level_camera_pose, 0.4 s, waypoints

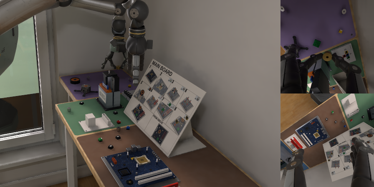R 4 484 1232, 0 100 0, -2 0 100, 126, tips 0 -75 145, 23 74 147, 0 74 147, -23 74 147. L -90 670 1812, 1 100 0, 100 -1 -5, 20, tips 0 20 145, 23 -86 142, 0 -18 146, -23 -82 143. Base. Camera 818, 2 42 91, 100 -4 0
R501621558500600500498500600126t500500500i500500500m500500500r500500500 L477668703501600500600499495020t500500500i500500500m500500500r500500500 B500500500

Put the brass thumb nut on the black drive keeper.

L475656693500600500567500574005t500490497i500502501m500515494r500504502
